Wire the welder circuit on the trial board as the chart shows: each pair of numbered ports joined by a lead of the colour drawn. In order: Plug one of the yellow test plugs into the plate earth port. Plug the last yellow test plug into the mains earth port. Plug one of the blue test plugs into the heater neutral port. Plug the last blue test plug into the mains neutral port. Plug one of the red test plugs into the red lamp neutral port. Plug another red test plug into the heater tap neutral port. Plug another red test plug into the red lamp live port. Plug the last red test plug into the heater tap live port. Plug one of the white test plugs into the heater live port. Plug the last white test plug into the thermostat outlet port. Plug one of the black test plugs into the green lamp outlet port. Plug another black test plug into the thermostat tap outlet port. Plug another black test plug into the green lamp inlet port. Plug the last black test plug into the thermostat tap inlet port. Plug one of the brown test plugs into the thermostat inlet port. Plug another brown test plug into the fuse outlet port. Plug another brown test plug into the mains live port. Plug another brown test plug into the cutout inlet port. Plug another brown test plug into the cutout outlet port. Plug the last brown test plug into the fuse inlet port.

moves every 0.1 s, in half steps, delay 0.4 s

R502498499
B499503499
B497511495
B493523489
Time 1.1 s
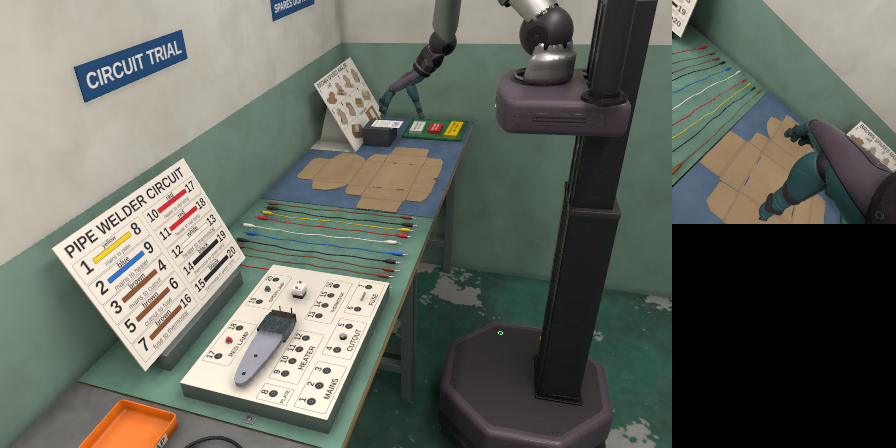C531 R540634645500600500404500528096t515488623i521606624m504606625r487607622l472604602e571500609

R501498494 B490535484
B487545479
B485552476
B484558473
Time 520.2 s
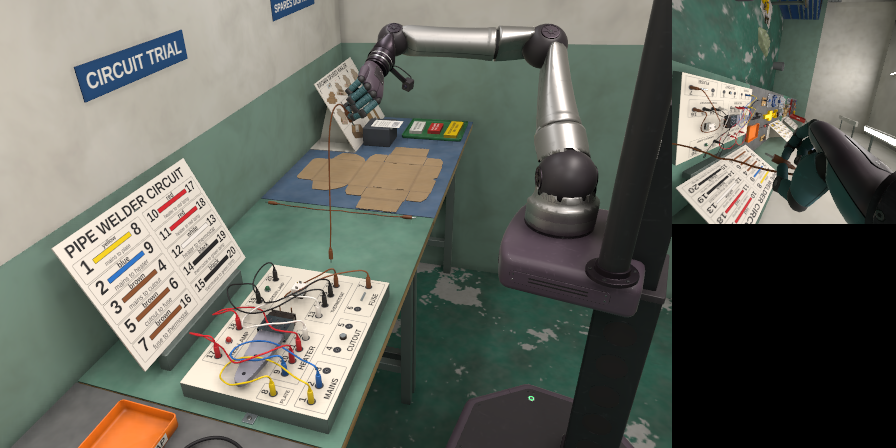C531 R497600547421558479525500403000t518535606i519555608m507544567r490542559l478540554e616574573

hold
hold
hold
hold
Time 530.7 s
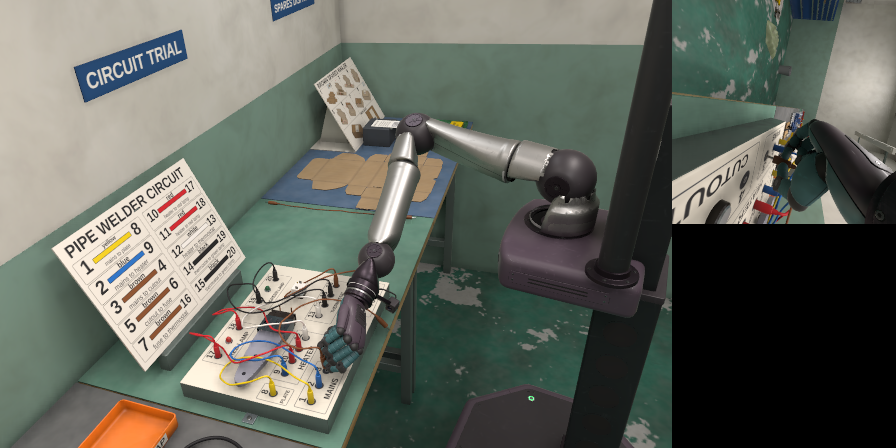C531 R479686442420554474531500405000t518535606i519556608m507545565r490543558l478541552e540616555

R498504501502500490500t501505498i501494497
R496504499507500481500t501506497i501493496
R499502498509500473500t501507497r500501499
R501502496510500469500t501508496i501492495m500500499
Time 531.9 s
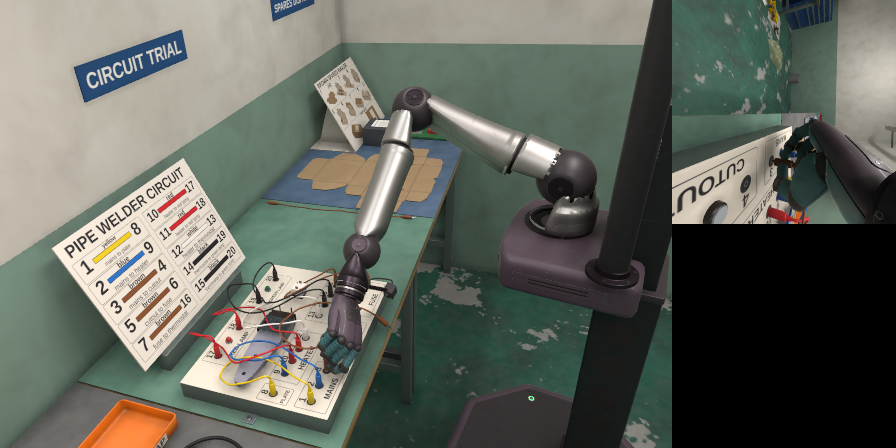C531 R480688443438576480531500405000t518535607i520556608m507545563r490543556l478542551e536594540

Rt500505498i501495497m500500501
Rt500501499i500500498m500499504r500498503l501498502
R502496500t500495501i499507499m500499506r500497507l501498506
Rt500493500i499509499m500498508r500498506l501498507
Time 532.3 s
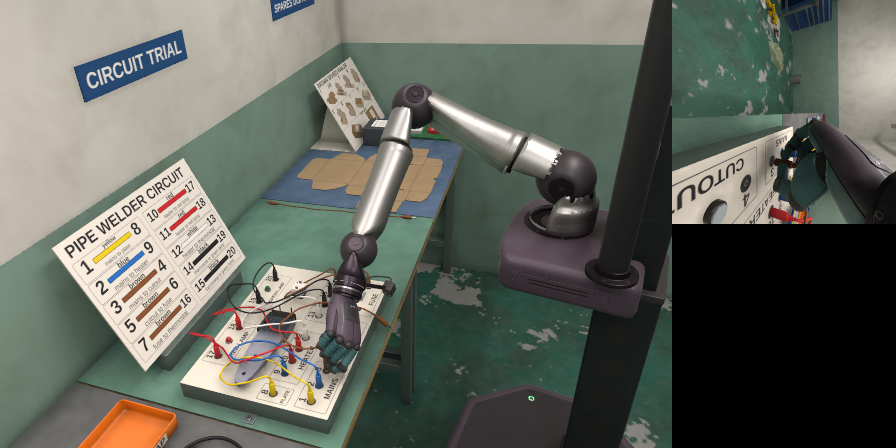C531 R480688443439577480531500405000t518535607i519556609m507545563r490543556l478542551e536594540

Ri499509500m500499508r500499504
Ri499504500m500500505r500500504l500499503
Rr500500504l500500502
Rm500501501r499500505
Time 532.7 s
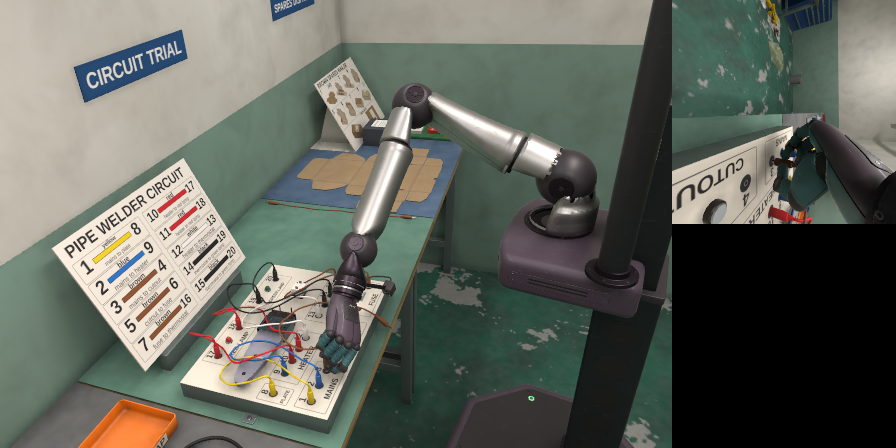C531 R480688443439577480531500405004t518533607i518560608m507544568r490541561l479540555e536593540

Rm499501501r499500504
hold
R502498499501502494500m500500501
R500496498504506483500r500500501
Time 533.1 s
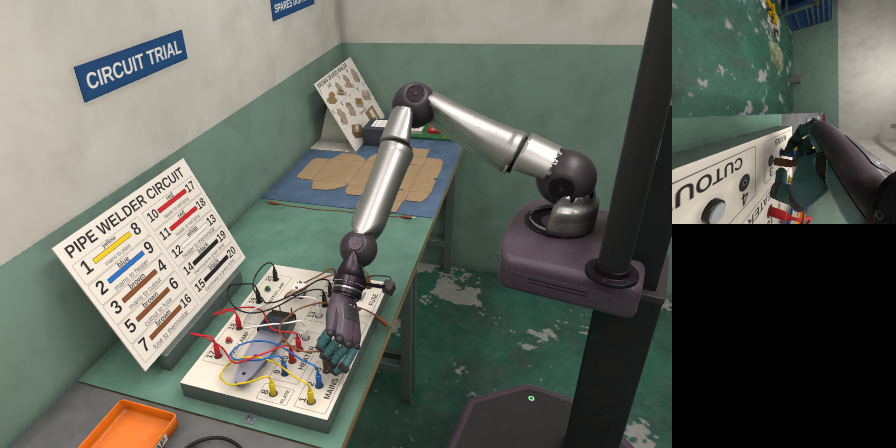C531 R480688443439577480531500405011t518528607i517566608m507543573r490540565l479539559e536593540

R500492498507510473500m500500501
R498488500509512465500r501500500
R498486500510512461500r501500499
R496486499508512461500
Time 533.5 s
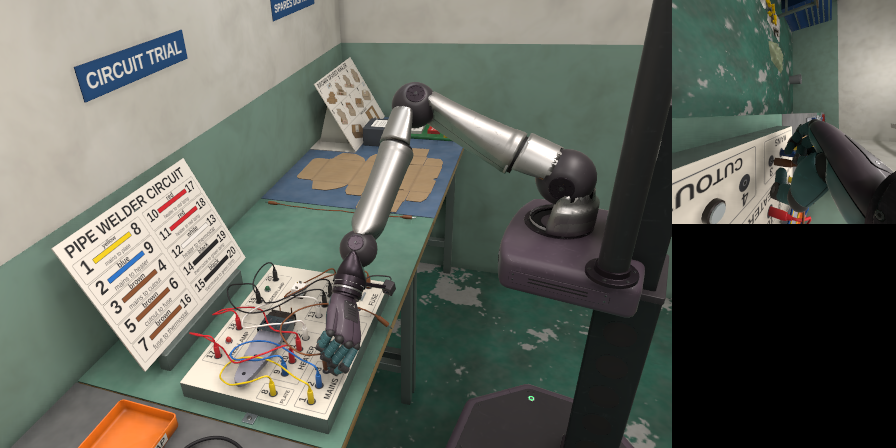C531 R481688443440578480530499405011t518528607i517566608m506544574r490540568l479539560e536592538

R497486497508512461500r500500499
R497486497508512461500r500500499
R497486497510512461500
R494486499510512461500m500500499
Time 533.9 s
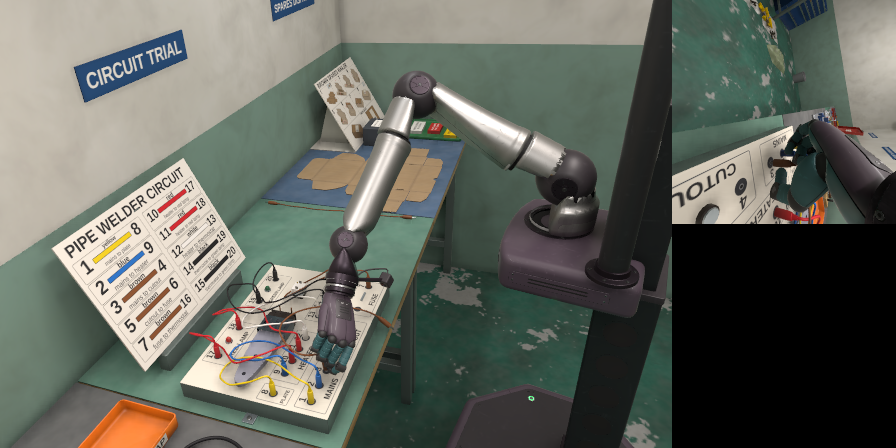C531 R481687443456589488524498403012t518528607i517566608m506543575r490540568l479539560e536582526

R496488499510512461500
R496488499510512461500
R496490499508510467500
R498494500505506479500
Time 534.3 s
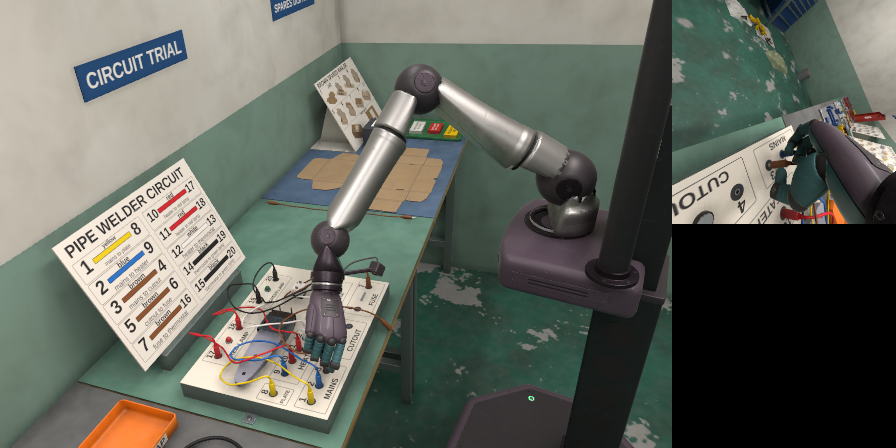C531 R481686443476597494517498401012t518528607i517566608m506543575r491540567l479539560e536578515

Rm500500501
hold
hold
hold
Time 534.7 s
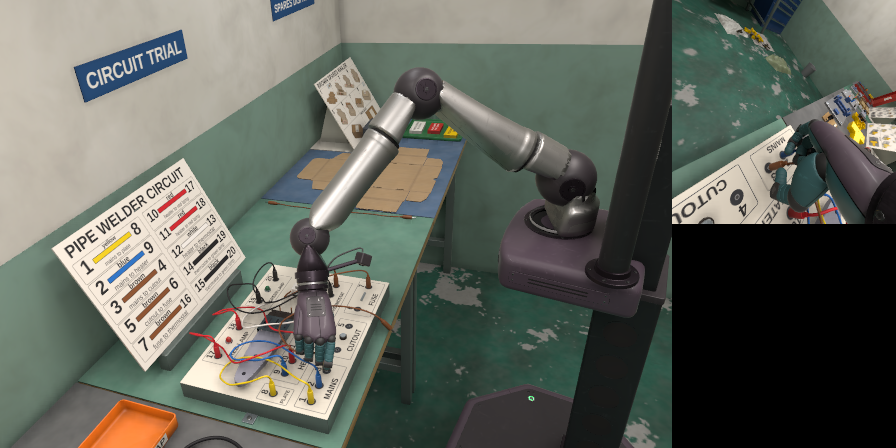C531 R481684442497600500511500401012t518528607i517566608m506543574r491540567l479539560e534578508

hold
hold
R502500500
R502502500m500501501
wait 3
R501498502t500505500i501495500
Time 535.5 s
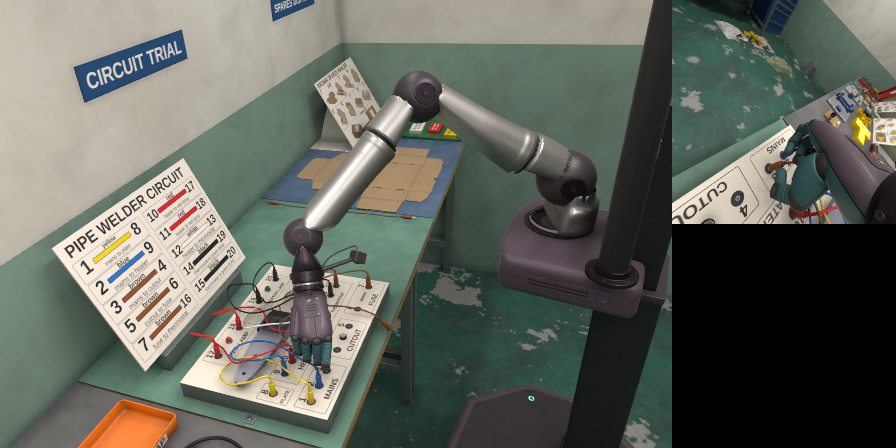C531 R480684442499600500510500401012t518528607i517566608m506543574r491540567l479539560e534579507

R499498504
Ri501495500
Rt500502500i500495500m500499500
Ri500495500
Rt500502500i500495500
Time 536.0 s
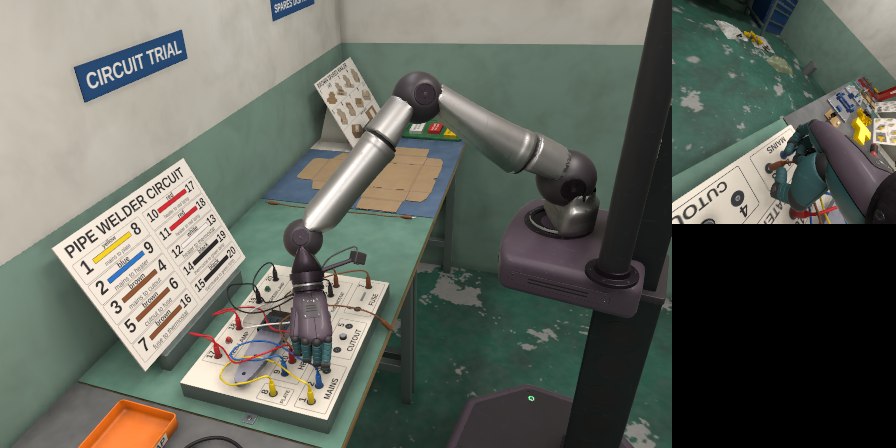C531 R480684443499600500510500401007t518532607i518562608m506544574r491540567l479539560e534579507

Rt500503500i501495500
Rt500503500i501495500
R506500501t500503500i501495500
R510502502t500503500i500500499
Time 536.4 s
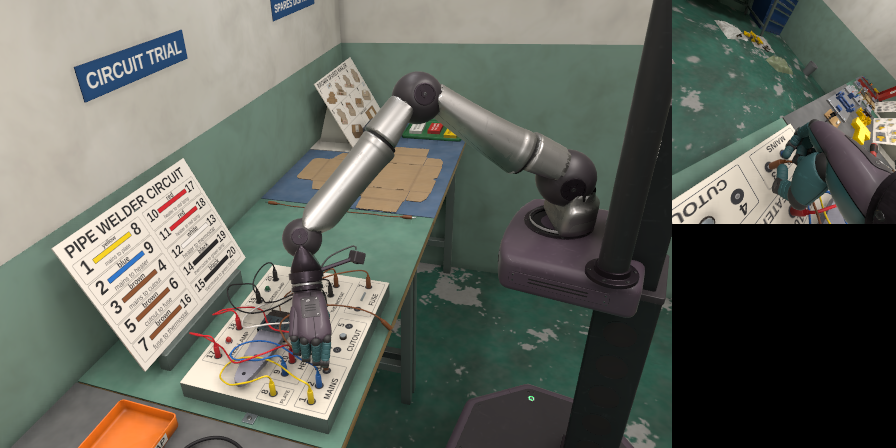C531 R480684443499600500510500401001t518534607i518557608m506543574r491540567l479539560e534579507

R510508502t500503497i500495497m500501500r500500498l500500499
R508512502t501509495i502490494m500500497r500500497l500500497
R502514500t502513492i503486492m500500497l501500497
R498516500500500498500m500500497r500500497
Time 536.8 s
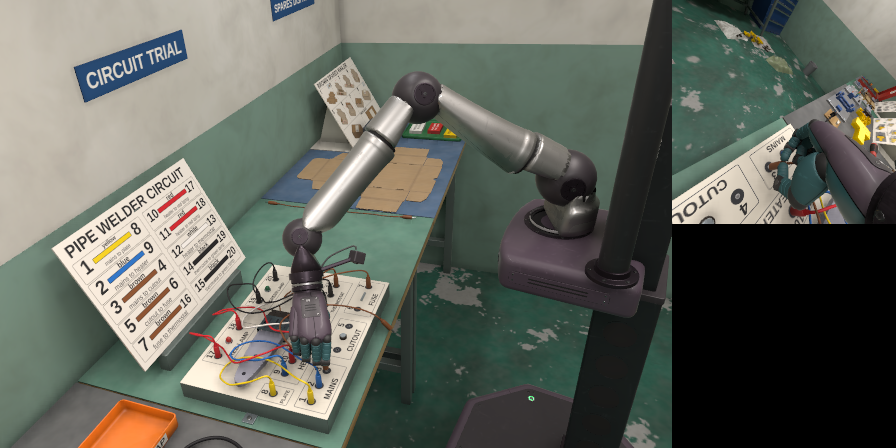C531 R480684443499600500510500401000t518536607i519554609m506543574r491540567l479539560e534579508

R500516498m500500497r500500497l501501498
R505516497m500500497l500500498
R509516498t501513493m500500497r499500497l500500498
R512516501m500500497l500500498
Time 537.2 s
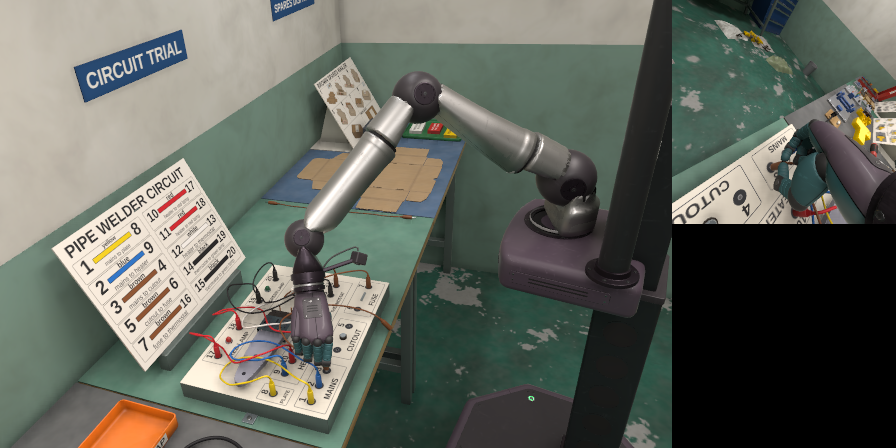C531 R481685443499600500510500400000t518536606i519553608m506543570r491540563l479539557e533580508

R511516505m500500497r500500497l500501498
R508516510
R503514511m500501498r500501498l500501498
R500514510
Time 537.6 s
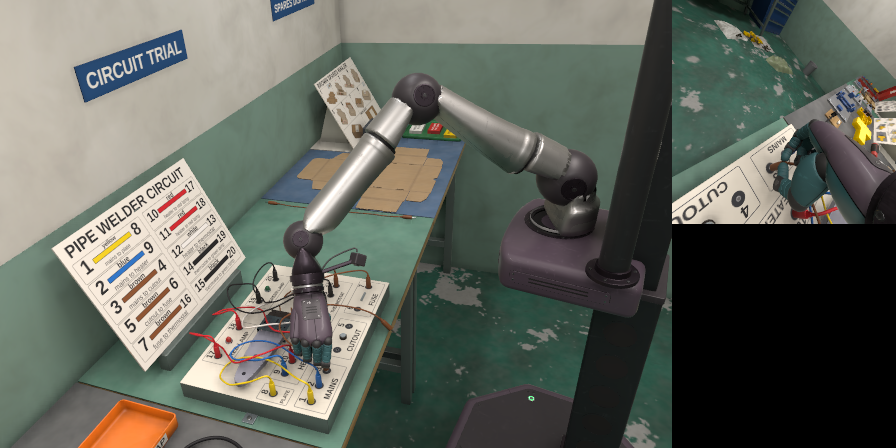C531 R481685442500600500510500400000t518536606i519553608m507544566r490540560l479540554e533580507

R500514506
R501514502m500501499r500501499l500501499
R503514503
hold
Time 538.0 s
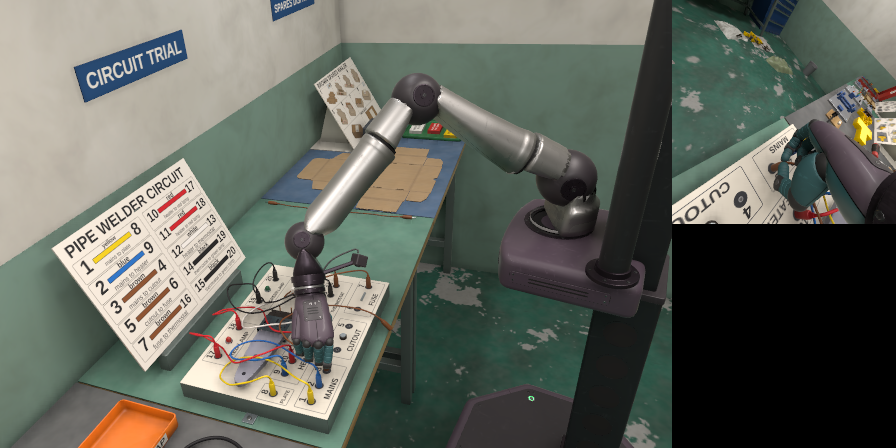C531 R481686443500600500510500401000t518536605i519553607m507545564r490541558l478541552e533580508

Rr499501499
hold
hold
R503504505t501511495i502490494m500499501r500501500
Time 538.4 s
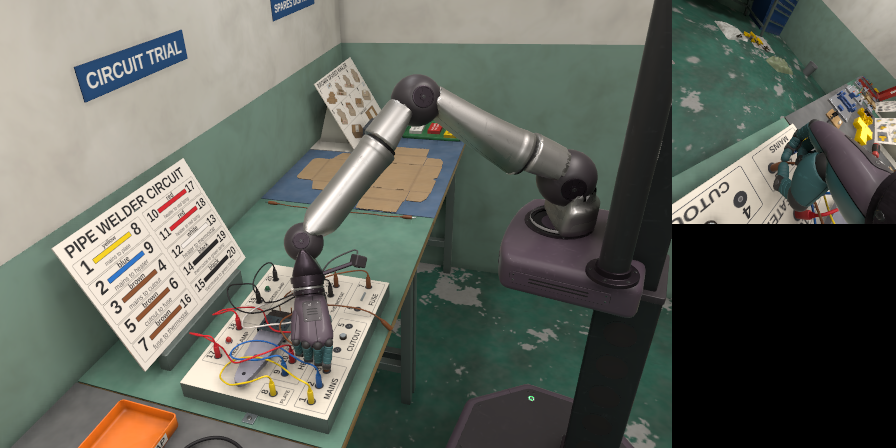C531 R481687442500600500510500401000t518536605i519553607m507546563r490541557l478542551e533581508

Rt500504498i500499498m500499504r500499504l501498503
R503502505t500495500i499509500m500498508r500498508l501498506
R503502503500500500500t499491502i498512501m500500507l501498507
Rt499489503i498513501m500500508r500500505
R503498503t499490503i499506500m499500507r500500504l500499503
R503488503t500490502m499500507r500500504
R501474502t500490502r500500502
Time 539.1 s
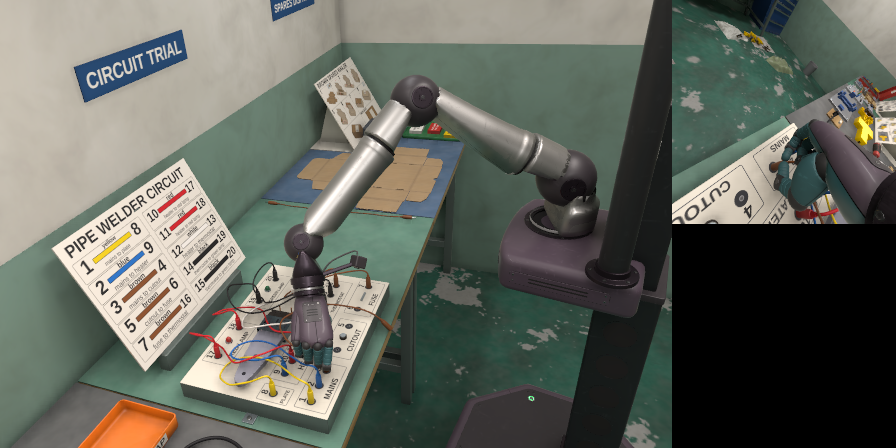C531 R481687443500600500510500400000t518536605i519557607m507544568r490540562l479540555e533581508

R501454502t500491502i500499500m500502504
R502440499t500501500r500500499
R500430498t500504499m500500499
R500428498t500505499
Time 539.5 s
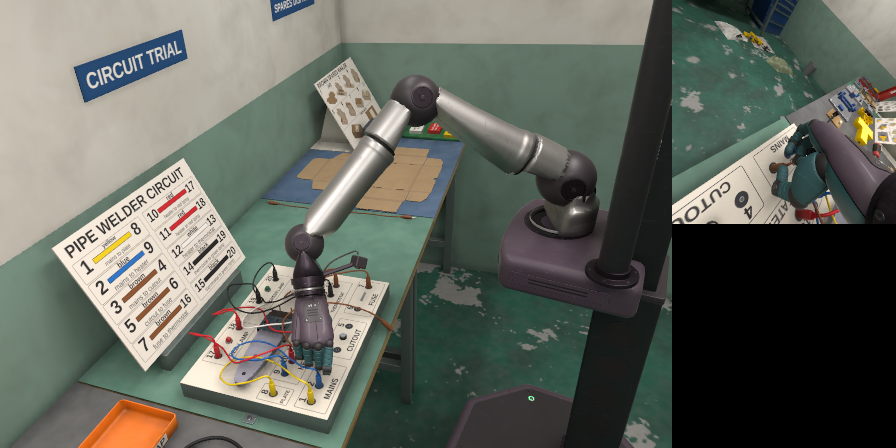C531 R481686443500600500510500400012t517528606i517566607m506543575r490540567l479539560e533580508

R500438500m500500498
R502450500m500500498
R502470500
hold
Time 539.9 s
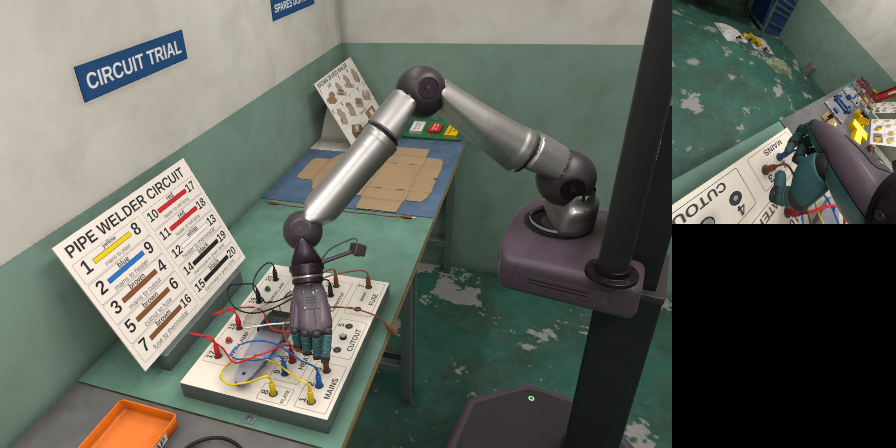C531 R481677443500600500510500400013t517526607i517566607m506544577r490540567l479539560e537574508

hold
hold
R507498520501496494500
R511500546503492486500t500502499i500498499m500500499r500500499l500500499
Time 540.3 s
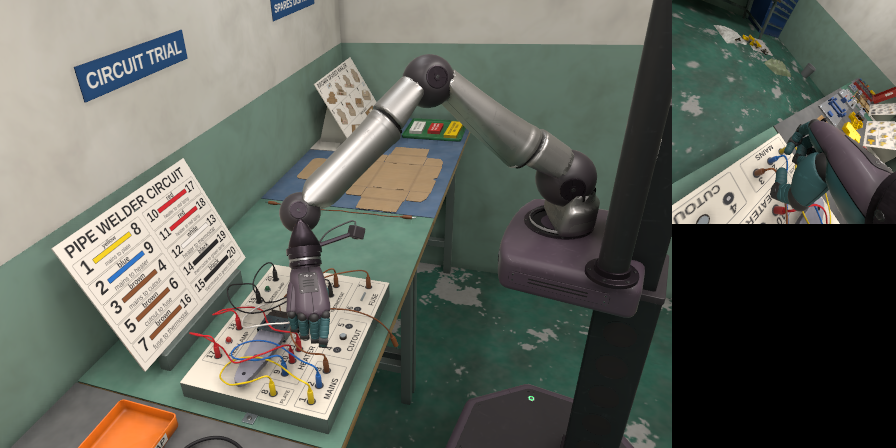C531 R481669443500600500510500400011t517529606i517565607m506544575r490540567l479539560e539571508

R517502581503488478500t500499500i500500501m500500499l501500500
R519506604505484470500t500502499i500497499
R522514611506484468500t500500501i500500501m500500501l500500501
R521528604505486472500
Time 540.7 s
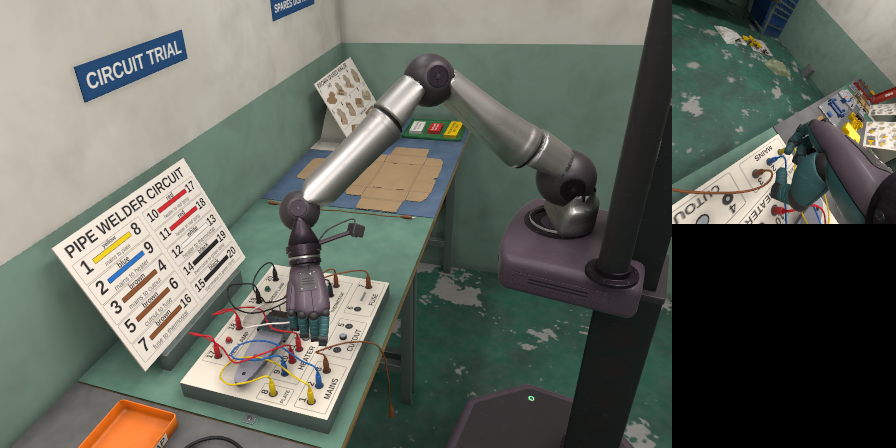C531 R481669444501600500511500401011t517529606i517565607m506544574r490540567l479539560e539572509

R519546579503490480500e477540519
R515560557
R510558533501496494500
R507548522
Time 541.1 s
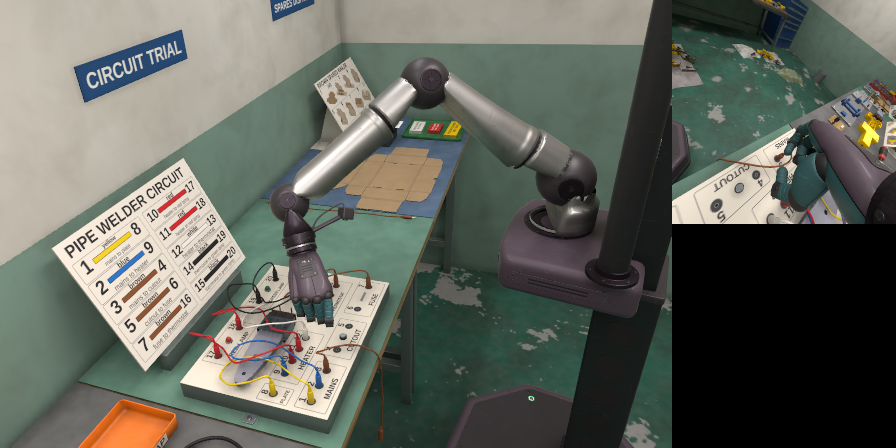C531 R484671460517599504519500402009t517530606i518564608m506543574r490540566l479539560e537576515

R503528511
hold
hold
R504500501
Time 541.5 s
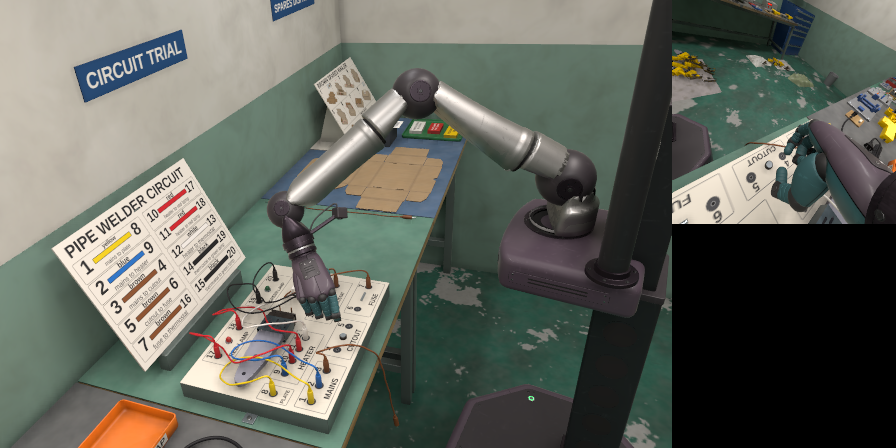C531 R487680469523597505523500403009t517530607i518565608m506543574r490540566l478539560e533582517

hold
hold
hold
hold
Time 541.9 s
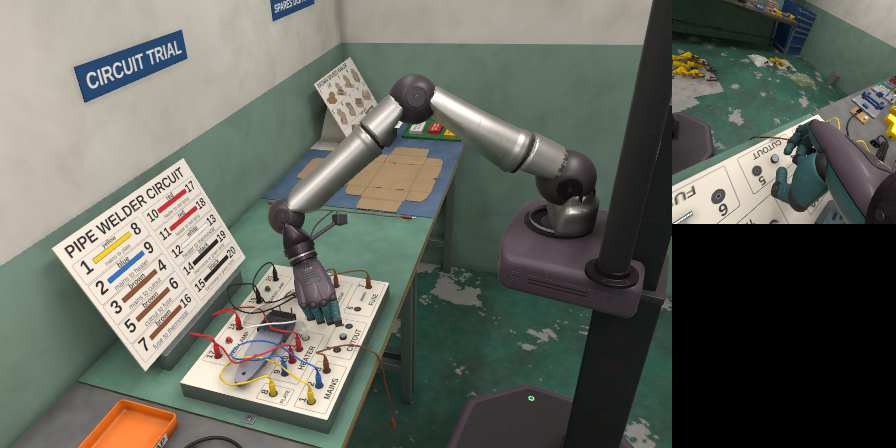C531 R487682470524597506523500403009t517530607i518565608m506543574r490540566l478539560e533583517

hold
hold
hold
hold
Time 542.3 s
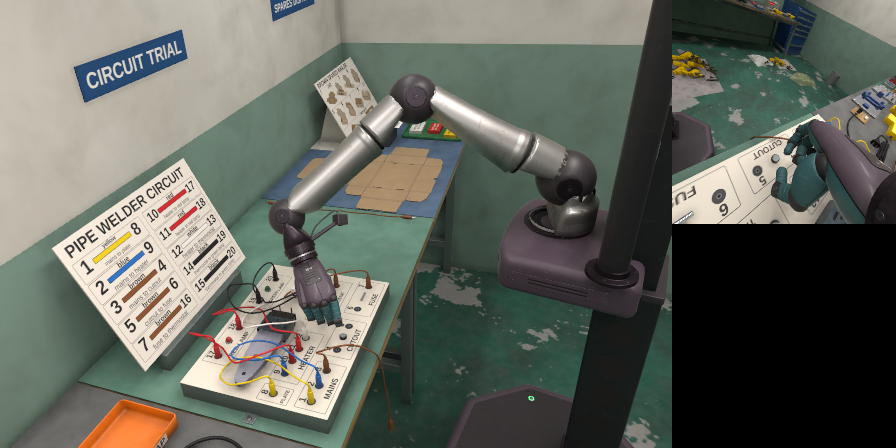C531 R487683470524597506523500403009t517530607i518565608m506543574r490540566l478539560e533583517

hold
hold
hold
hold
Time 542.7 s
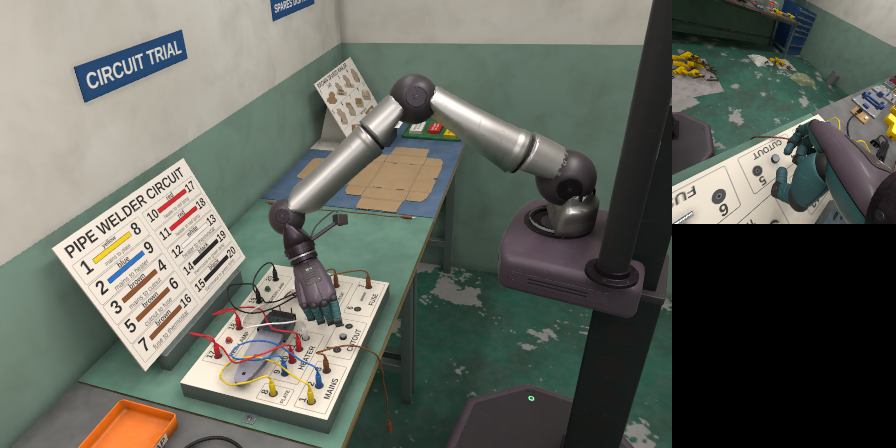C531 R487683470524597506523500403009t517530607i518565608m506543574r490540566l478539560e533583517

hold
hold
hold
hold
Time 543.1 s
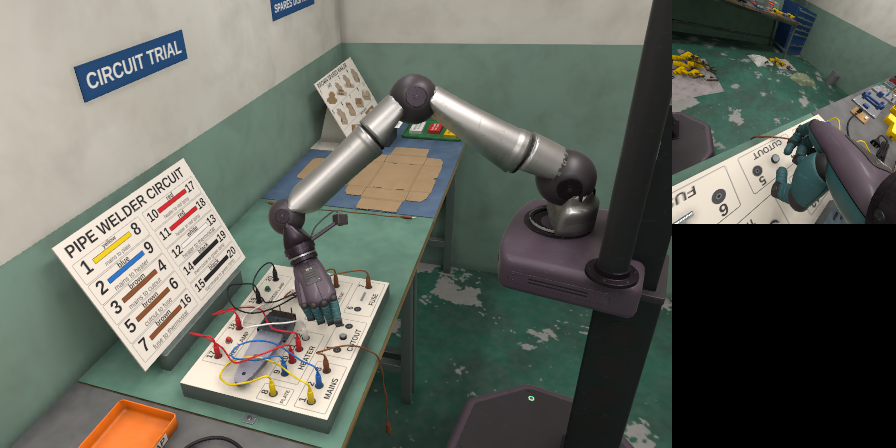C531 R487683470524597506523500403009t517530607i518565608m506543574r490540566l478539560e533583517

hold
hold
R517492498500504508500t500497500i500503500
R532484494498508516500
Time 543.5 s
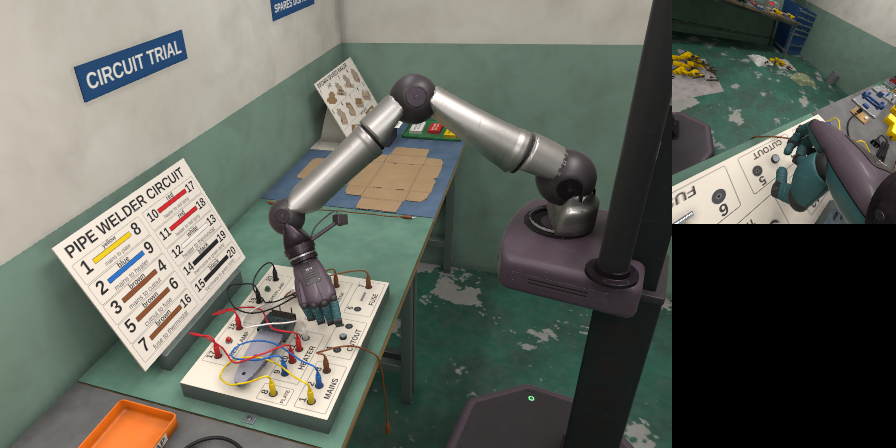C531 R487683470524597506523500403009t517530607i518565608m506543574r490540566l478539560e533583517

R556472491498514526500
R575464488498518534500
R588458487498522541500
R592458486498522543500
R593458484498524543500
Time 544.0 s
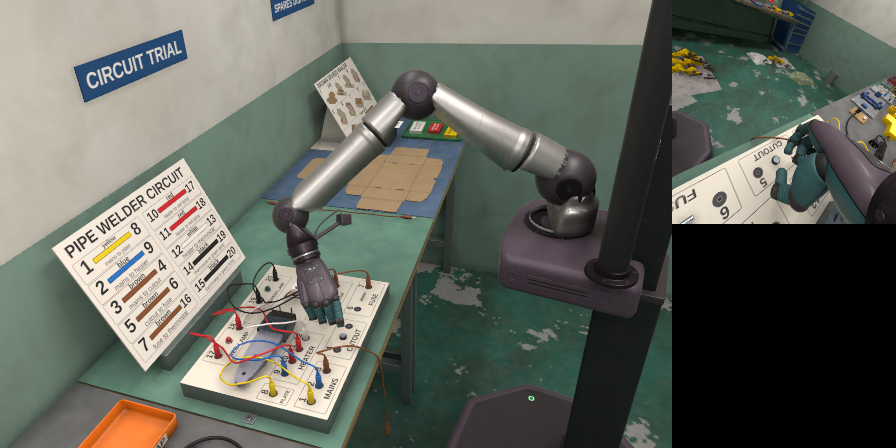C531 R489681470519598505521501402013t517527607i518567608m506544575r490540566l478539560e538576519

R593462484498522543500
R591466483500522543500
R588476485500522543500
R581494487500520543500
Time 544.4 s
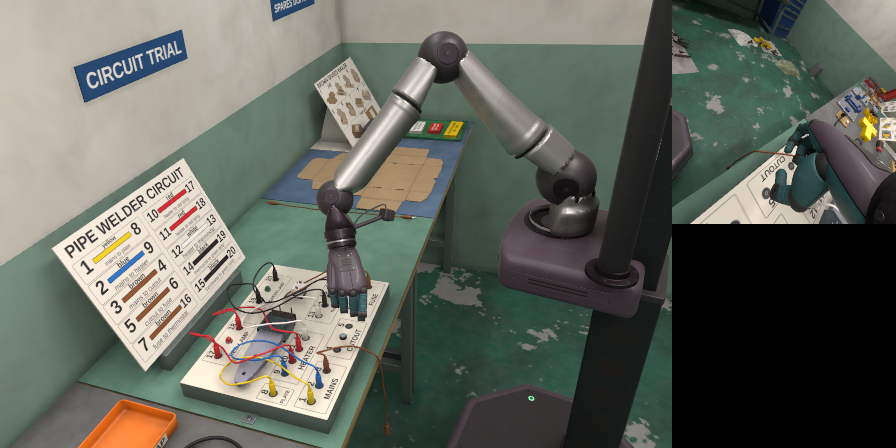C531 R502675467497600502508503400014t517527607i518568608m506544575r490540566l478539560e555559524

R573514489501518546500
R554544491501514546500
R536572488501510546500e394664612
R517594488501506544500e369698581
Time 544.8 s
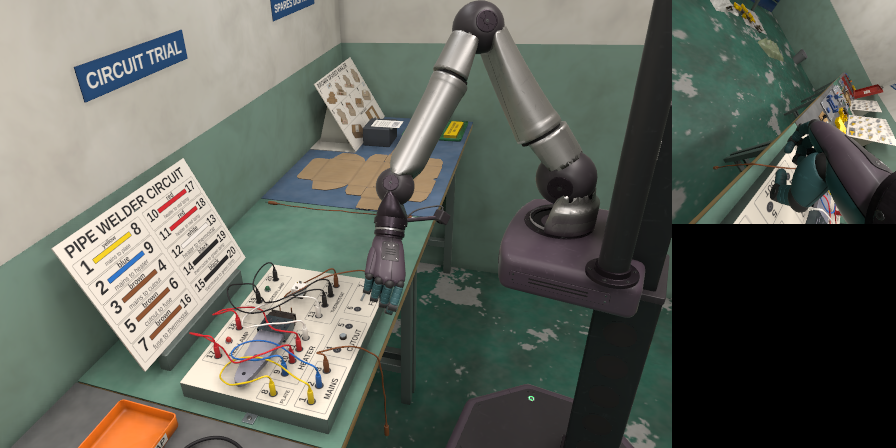C531 R515670464473596504495502400014t517527607i518568608m506544575r490540566l478539560e569552532

R507608487502502540500e372710549
R503590488503502530500e404670521
R504556493
hold
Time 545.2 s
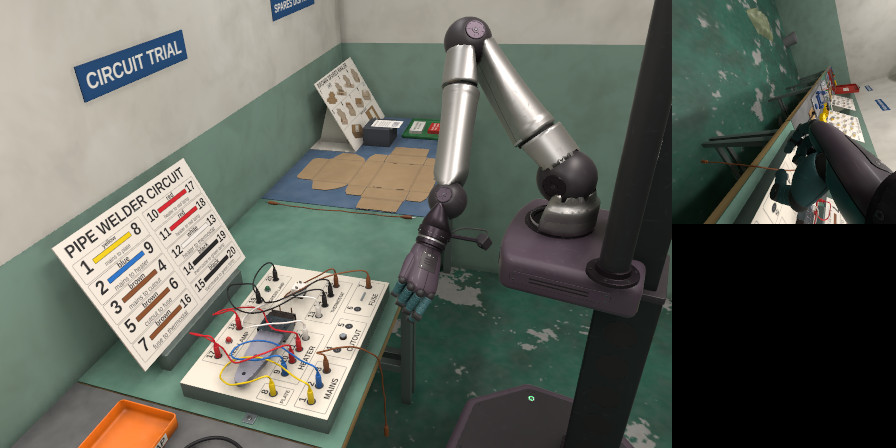C531 R523678462450586507487501401014t517527607i518568608m506544575r490540566l478539560e556575551

R504506501501500502500
hold
hold
hold
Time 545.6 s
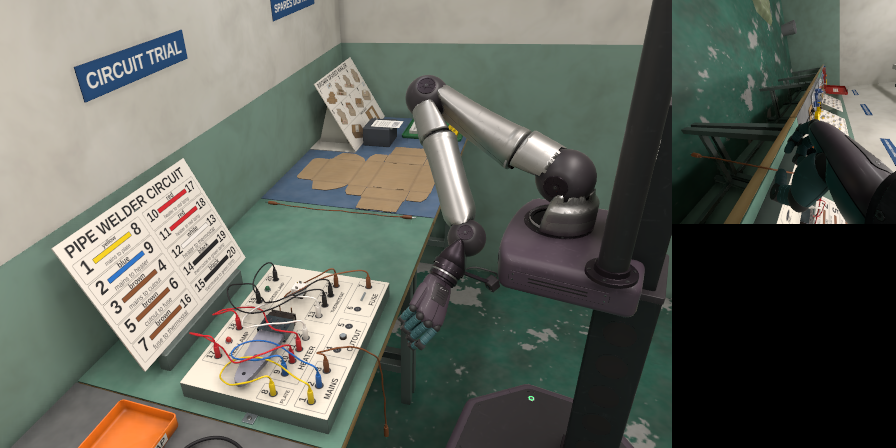C531 R523691461437577509485500401014t517527607i518568608m506544575r490540566l478539560e544596554

Re500492494
Re496478483
Re493464469
R502506500500498502500e490474473
R500518502500492508500
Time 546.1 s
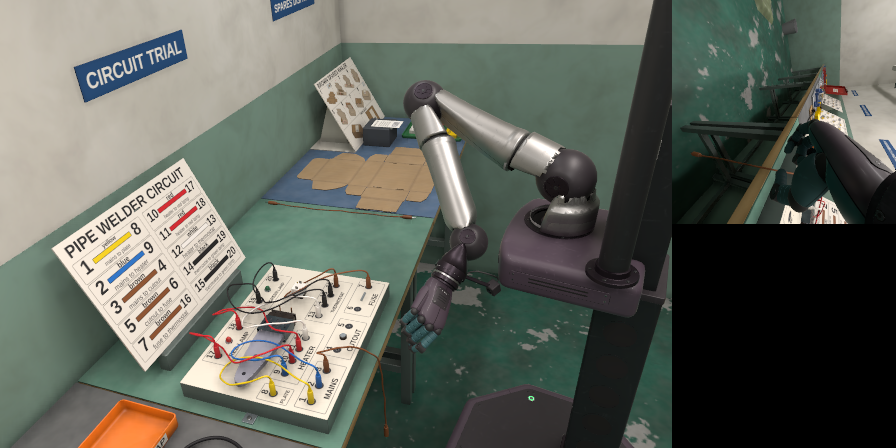C531 R523691461437577509486500401014t517527607i518568608m506544575r490540566l478539560e544596553

R497538505499486514500
R492560506499478520500
R490576508500472527500
R490588508499468529500e510628550
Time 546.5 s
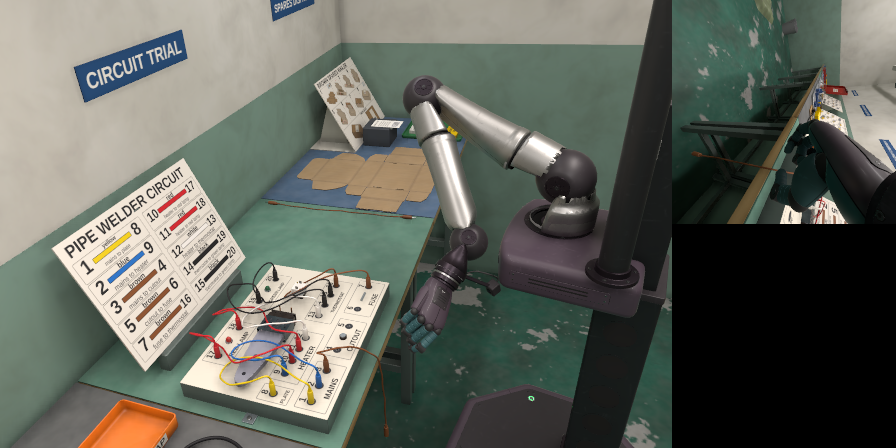C531 R523692461436577509486500401014t517527607i518568608m506544575r490540566l478539560e543593550

R492594508499468529500e518626550
R492600508500472525500e522628543
R494604507501478521500
R495604503500484515500
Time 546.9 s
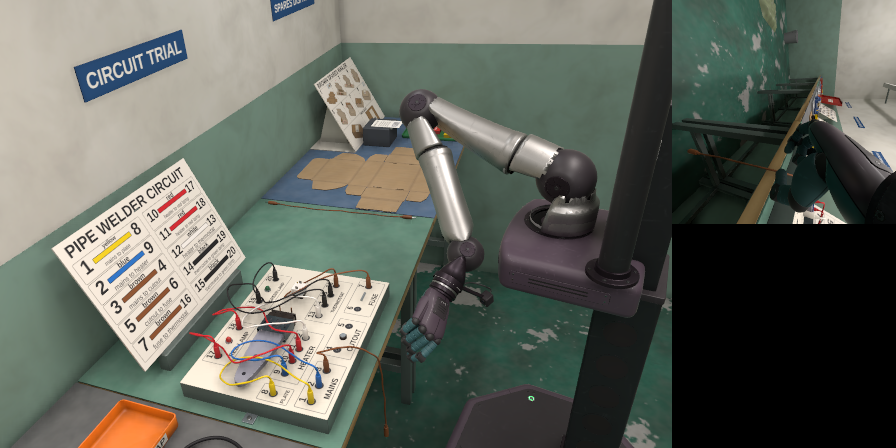C531 R521701461427569500499499400014t517527607i518568608m506544575r490540566l478539560e542609556

R498604501
R496602499e514596495
R498600500
R498600500
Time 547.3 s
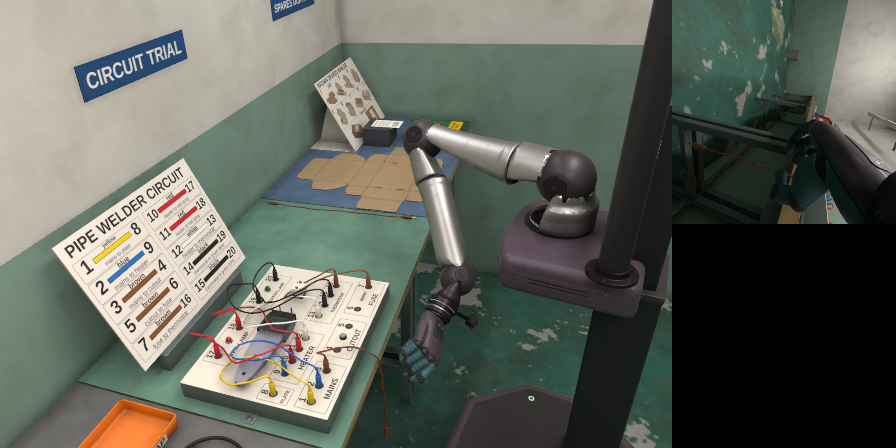C531 R519718462419558488514500401014t517527607i518568608m506544575r490540566l478539560e545629561

R498598500
R496598499e515578481
R498592500
R498576500
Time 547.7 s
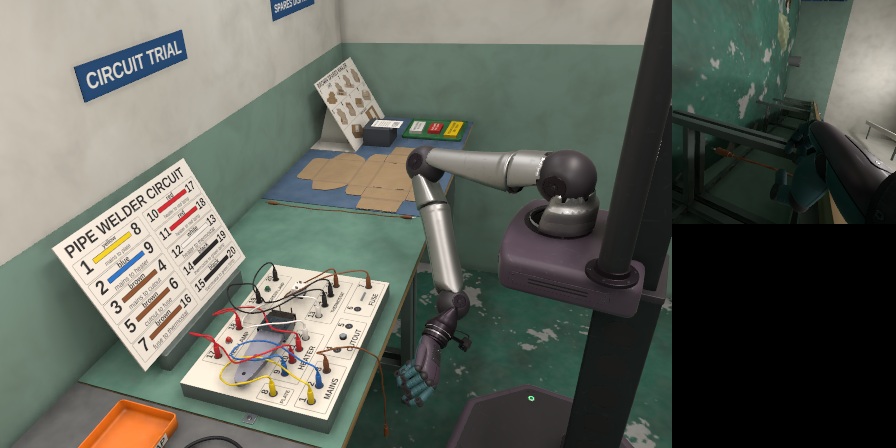C531 R518735462418556486517500401014t517527607i518568608m506544575r490540566l478539560e547644560

R500554500
R500530500
hold
hold
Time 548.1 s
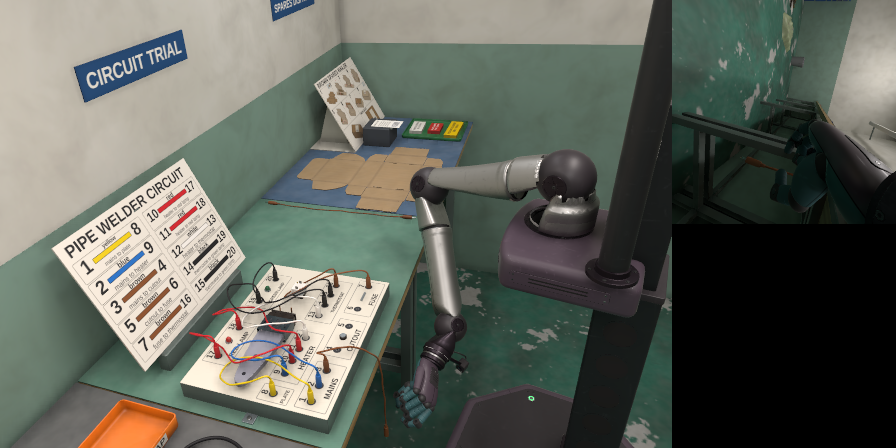C531 R517751462418556486517500401014t517527607i518568608m506544575r490540566l478539560e549657557

hold
hold
R496502499t500502499i500498499
R490504500t500506498i500494498m500500498r500500499l501501498
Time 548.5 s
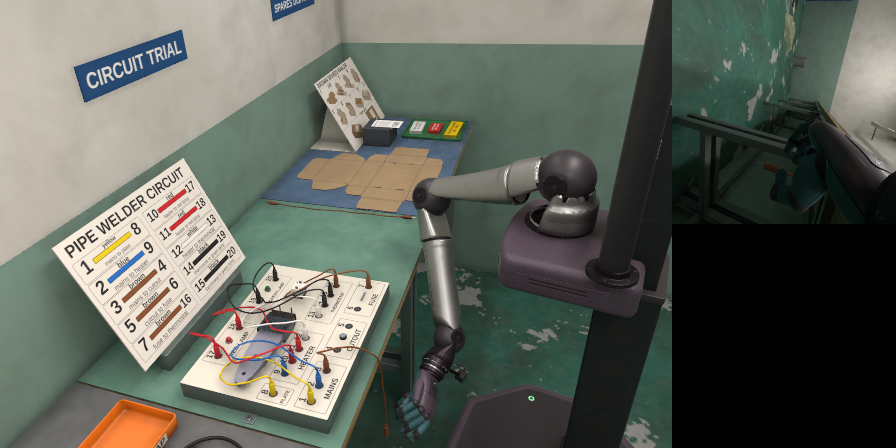C531 R517756462418556486517500401014t517527607i518568608m506544575r490540566l478539560e550659555

R482510498t500503499i500497499m500500499r500501500l501500499
R476514496t501506498i501494498m500500497r500500498l500500498
R470516495t500499500i500499500m500500501r500500501l500500501
R471516493t501502499i501495498m500500499r500500498l500500499e483504477
R475514494t500497502i500503502m500500502r500500501l500500501e481502477
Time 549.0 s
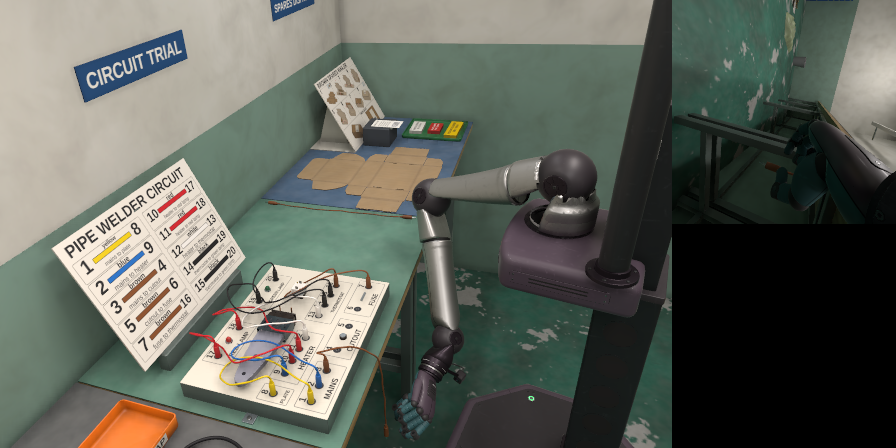C531 R515757462418556486517500401008t517531605i518564607m506543573r490540565l479539559e549660555

R480512497i499503501r500500501
R488506499
hold
Rt500499500
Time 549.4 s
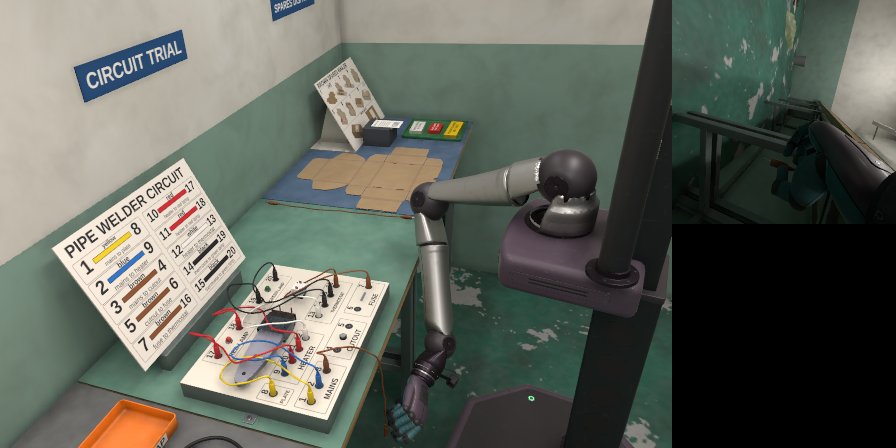C531 R510760461418556486517500401005t518532605i518561606m506543573r490540564l479539558e547661551

hold
hold
Rt500505500i501495500
hold
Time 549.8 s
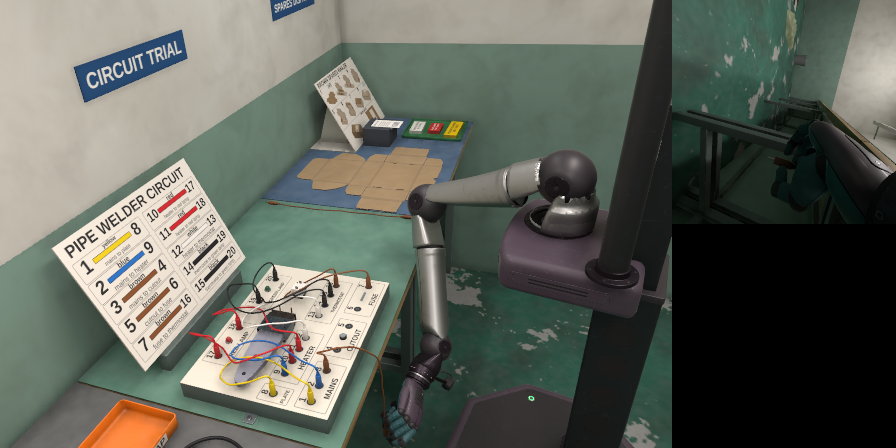C531 R509761460418556486517500401009t518530607i518564607m506543574r490540566l478539559e546661550

hold
Ri500495500
Rt500501500
Rt500502500i500495500
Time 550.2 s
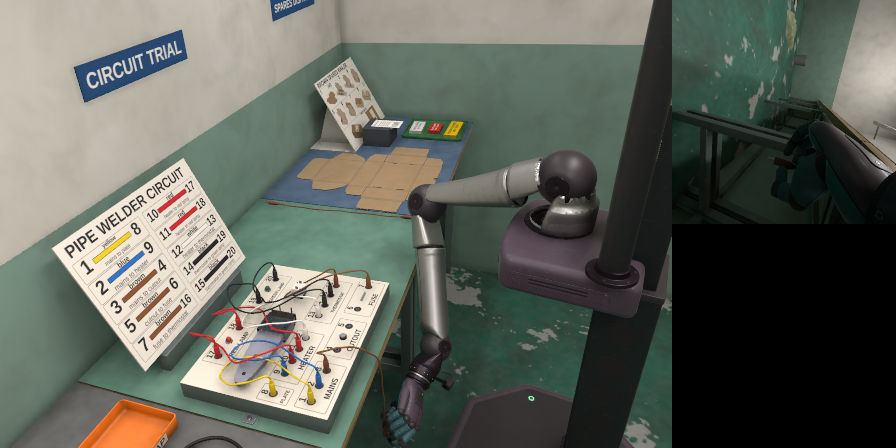C531 R509761460418556486517500401004t518533607i518561608m506543574r490540566l478539559e546661550

Rt500503500i501495500
Rt500499499i500499499
Rt500502497i501497497m500500499r500500499l501500499
Rt500506496i501495496m500500497r500500497l501500497
